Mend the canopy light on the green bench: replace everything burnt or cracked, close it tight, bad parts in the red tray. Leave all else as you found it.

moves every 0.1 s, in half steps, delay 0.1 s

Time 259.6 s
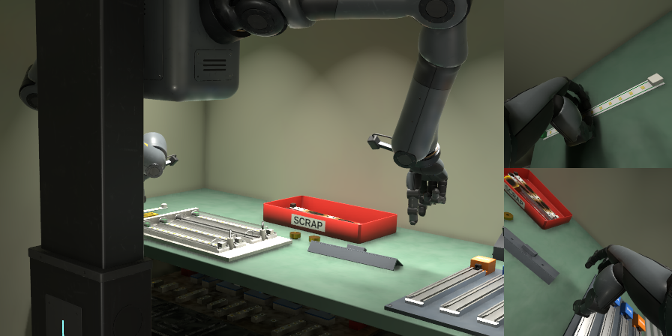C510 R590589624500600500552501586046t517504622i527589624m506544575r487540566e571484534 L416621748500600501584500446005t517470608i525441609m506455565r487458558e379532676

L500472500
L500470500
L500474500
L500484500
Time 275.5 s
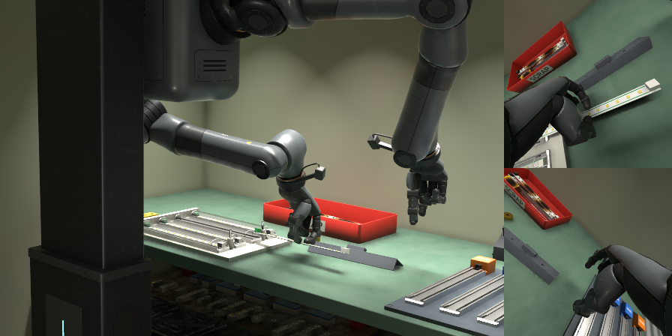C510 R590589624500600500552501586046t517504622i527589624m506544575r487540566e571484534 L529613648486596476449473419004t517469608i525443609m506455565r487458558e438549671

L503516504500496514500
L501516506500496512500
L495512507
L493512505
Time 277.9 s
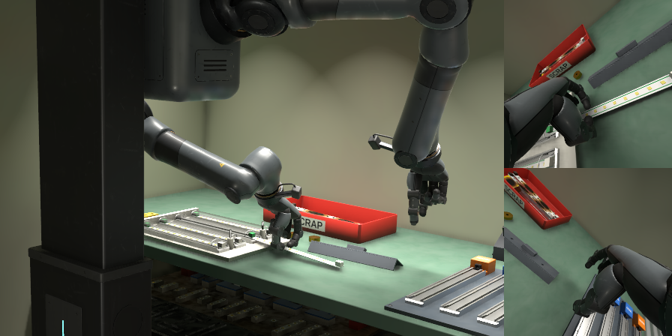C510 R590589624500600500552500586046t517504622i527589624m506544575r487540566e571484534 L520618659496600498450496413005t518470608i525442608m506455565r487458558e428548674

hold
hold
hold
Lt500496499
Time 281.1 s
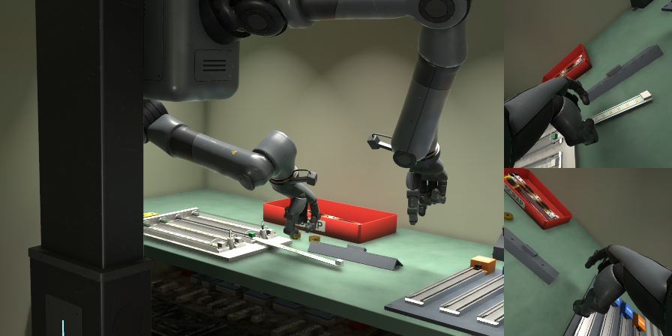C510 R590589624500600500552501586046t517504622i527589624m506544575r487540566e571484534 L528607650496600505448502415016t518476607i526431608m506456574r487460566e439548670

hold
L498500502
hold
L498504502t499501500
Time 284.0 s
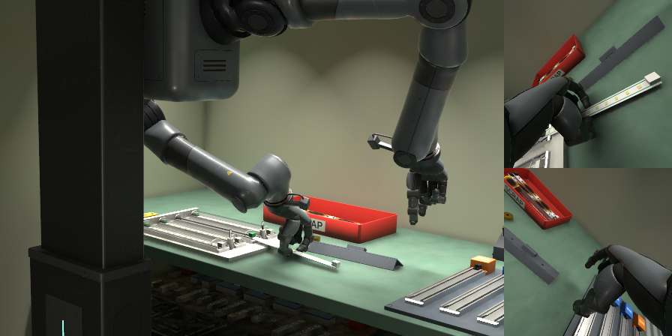C510 R590589624500600500552501586046t517504622i527589624m506544575r487540566e571484534 L525620652493600507445502416006t517470607i525440608m506456573r487460565e437550669

Lm500500497r500500497
Lt501496499i500504498m500500497
Lm500500497r500500497
Lm500500497
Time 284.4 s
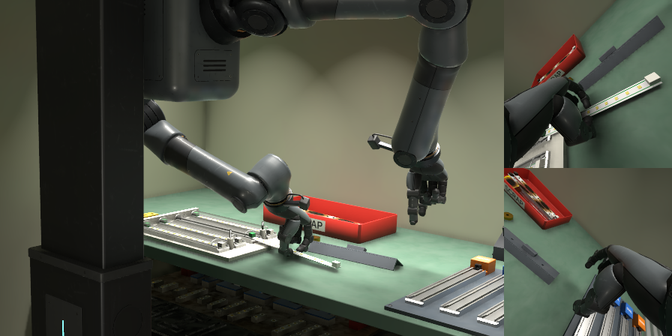C510 R590589624500600500552501586046t517504622i527589624m506544575r487540566e571484534 L525620652493600507445502416005t517470607i525441609m506456569r487460561e437550669

hold
Lt500496499i500504499m500500498r500499499
hold
L502498496
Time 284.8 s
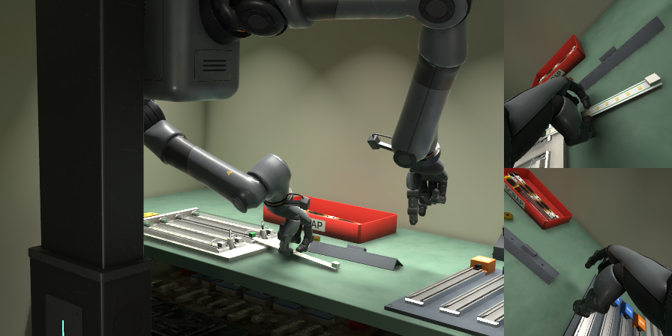C510 R590589624500600500552501586046t517504622i527589624m506544575r487540566e571484534 L525620652493600507445502416004t517469607i525441608m506456566r487459559e437550669

L507496493e510496501
L509492489
L511484489
L509478493
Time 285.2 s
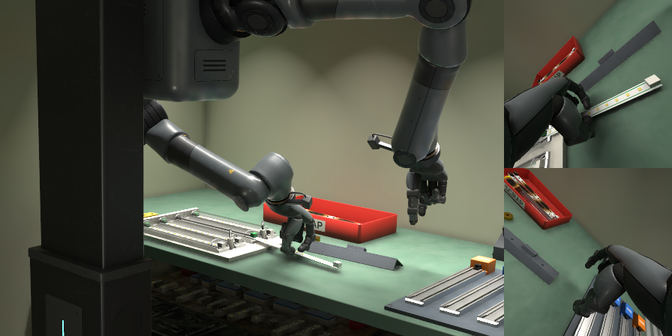C510 R590589624500600500552501586046t517504622i527589624m506544575r487540566e571484534 L527618650493600507445502416003t516469607i525442609m506456565r487459559e439549669

L502476498
L500480500
hold
hold
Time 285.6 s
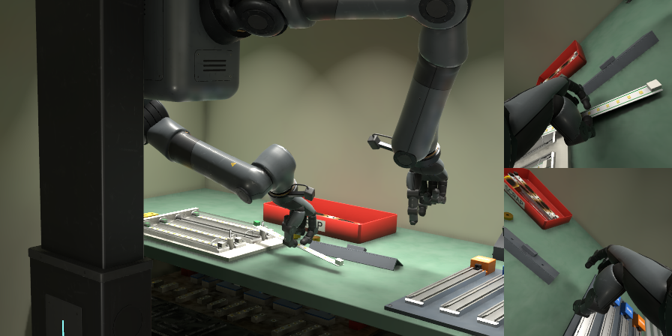C510 R590589624500600500552501586046t517504622i527589624m506544575r487540566e571484534 L528614650493600507445502416003t516469607i525442609m506456565r487459559e439549669

L500500500
hold
hold
hold
L500500500496500501500
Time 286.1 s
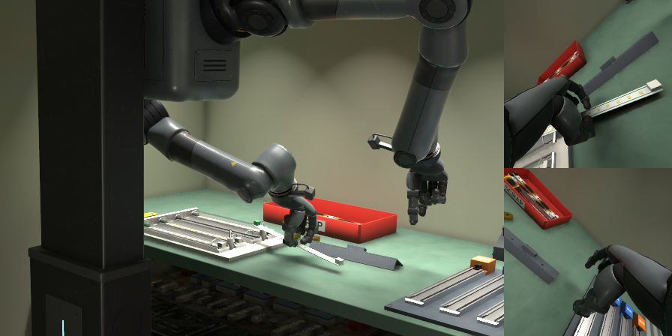C510 R590589624500600500552501586046t517504622i527589624m506544575r487540566e571484534 L528614650493600507445502416003t516469607i525442609m506456565r487459559e439549669

L502498500490500503500
L504496501483498504500
L506496499477496505500
L506496499473496507500
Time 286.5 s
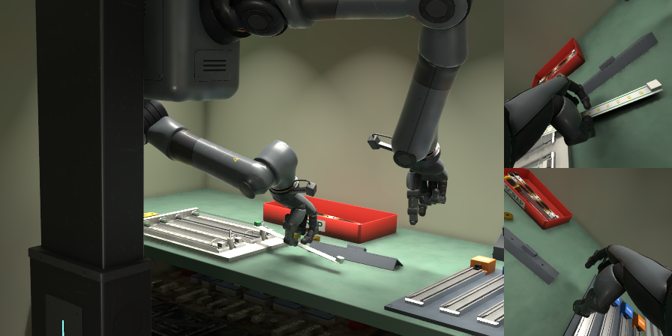C510 R590589624500600500552501586046t517504622i527589624m506544575r487540566e571484534 L528614650491600500446495416003t516469607i525442609m506456565r487459559e439549670

L506496499473496507500
L504496499479496505500
L502498500485498504500
hold
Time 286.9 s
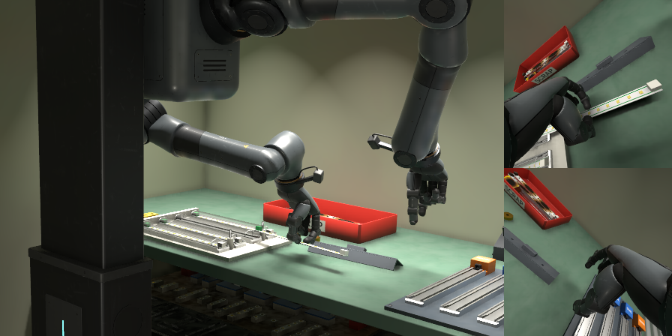C510 R590589624500600500552501586046t517504622i527589624m506544575r487540566e571484534 L529613649487597481449477417003t516469607i525442609m506456565r487459559e438549670

hold
hold
hold
hold
L504504501497494506500
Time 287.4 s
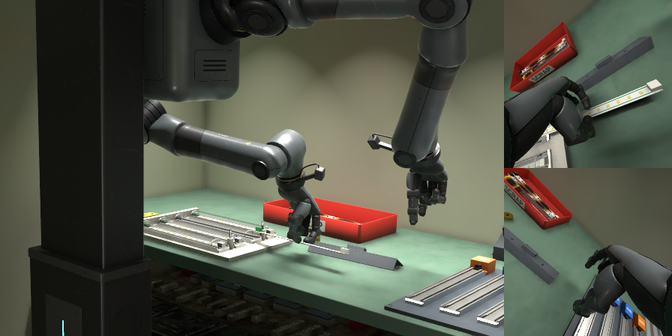C510 R590589624500600500552501586046t517504622i527589624m506544575r487540566e571484534 L529613648486597478449474418003t516469607i525442609m506456565r487459559e438549670

L506510503496492512500e525496493
L501512506497494510500e518496498
L495512509
L495512507
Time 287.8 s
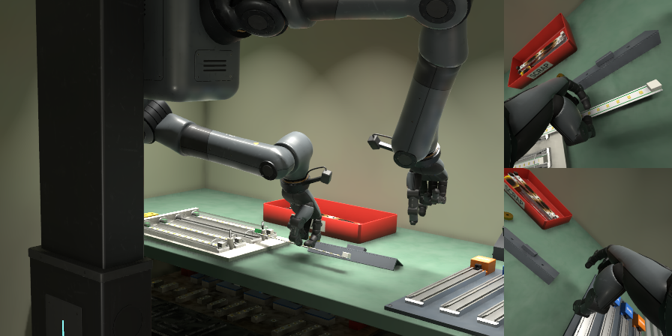C510 R590589624500600500552501586046t517504622i527589624m506544575r487540566e571484534 L529615649481595475455469416003t516469607i525442609m506456565r487459559e441548669

L496512503
L498508500
L500504500
L504502502
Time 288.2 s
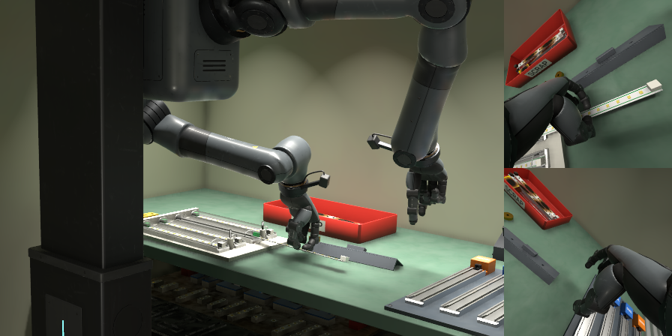C510 R590589624500600500552501586046t517504622i527589624m506544575r487540566e571484534 L529617650482595475455469416003t516469607i525442609m506456565r487459559e440549669

L505500507502500498500
L503500504513500490500
L498502502523498481500
L496502498527498475500
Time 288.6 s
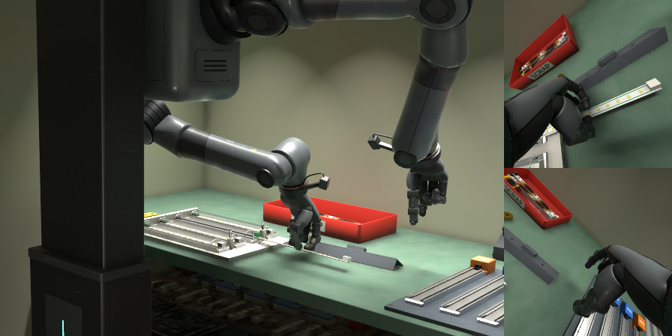C510 R590589624500600500552501586046t517504622i527589624m506544575r487540566e571484534 L530618651486597481453477415003t517469607i525442609m506456565r487459559e440549669

L497502496525498477500
L494502497516498486500
L494502501
L489502507
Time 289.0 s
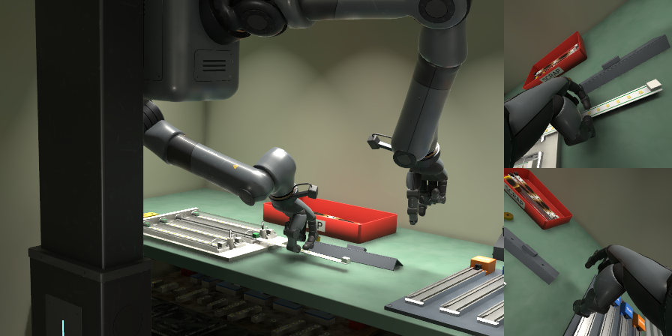C510 R590589624500600500552500586046t517504622i527589624m506544575r487540566e571484534 L529618651500600496453496412003t516469607i525442609m506456565r487459559e437550668

L484500512e486494514
L478500517502500500500e484494518
L475500521504500502500t502496499i500504499r500499499
L466502528
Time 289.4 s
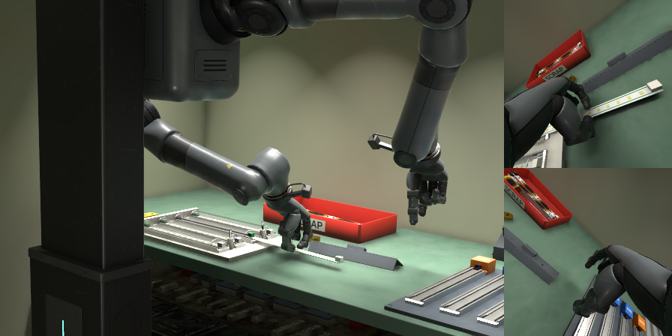C510 R590589624500600500552501586046t517504622i527589624m506544575r487540566e571484534 L526618654500600497453497412003t516469607i525442608m506456565r487459559e434550670

L461500533501500504500
L459502537
L463504534
L475506523
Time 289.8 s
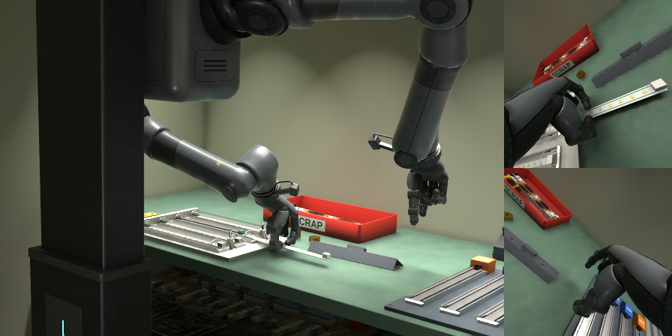C510 R590589623500600500552500586046t517504622i527589624m506544575r487540566e571484534 L519617660498600498452497412004t518470608i525443609m506456565r487458558e427549674

hold
hold
L496506503502500502500
Lt499496499i500502499
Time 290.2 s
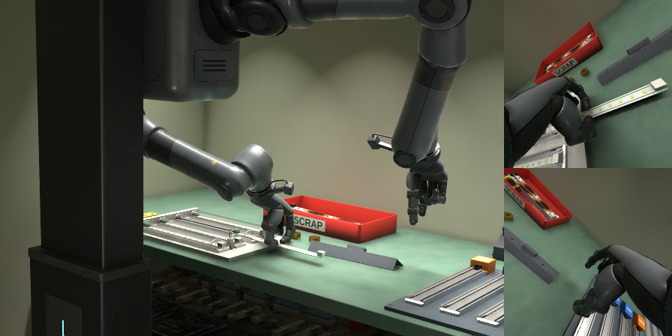C510 R590589624500600500552500586046t517504622i527589624m506544575r487540566e571484534 L517617662498600498453497412004t518470608i525443609m506456565r487458558e424548675

Lt500499500i500501500
Lt500501500i500499500
Lt500502500
Lt500502500i500498500
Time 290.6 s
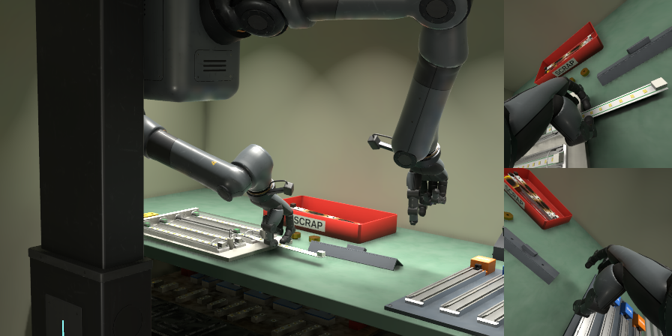C510 R590589624500600500552500586046t517504622i527589624m506544575r487540566e571484534 L516617662497600499453498412005t518471608i525442609m506456565r487458558e424548675

Lt500503500i500497500
Lt500506500i501492500m500500502r500501501
Lt499508501i501491500m500500505r500501505
Lt499503500m500500506r500502506
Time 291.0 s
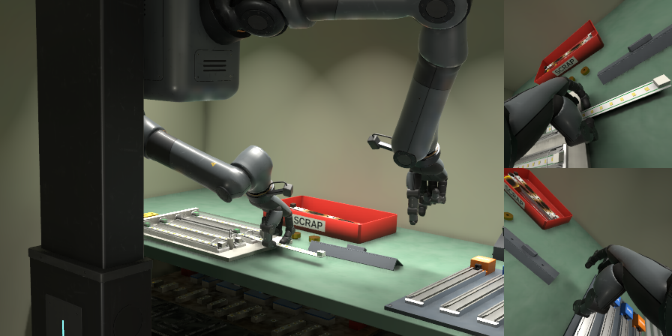C510 R590589624500600500552501586046t517504622i527589624m506544575r487540566e571484534 L516618662497600499453497412013t518476608i525436609m506456566r487458558e424548675

Lt499499499i500497500m500500506r500501506
Lm500500505r500501504
Lr500500503
Lt500499500
